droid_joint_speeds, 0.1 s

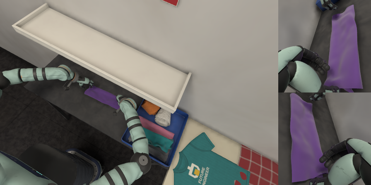R joints 72 51 -67 82 97 -51 7, 604 -130 852, 1 2 -100, 65 76 2, 33, tips 12 17 105, 18 62 105, 3 63 105. L joints 73 51 -69 84 95 -50 9, 599 121 852, 1 -2 -100, -64 76 -2, 33, tips 13 -16 105, 18 -62 105, 3 -62 105. Torso joints 216. Base. Camera 274 -325 1776, 45 11 -89, 45 -88 12

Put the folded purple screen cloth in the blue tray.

[0.07, 0.08, -0.18, 0.42, -0.94, -0.01, 1.54, 0.58, 0.000, 0.000, 0.000, 0.000, 0.000, 0.000, 0.000, 0.000, 0.000, 0.08, 0.03, -0.17, 0.29, -0.76, -0.13, 1.44, 0.56, 0.000, 0.000, 0.000, 0.000, 0.000, 0.000, 0.000, 0.000, 0.000, 0.000, 0.000, 0.000, 0.00]
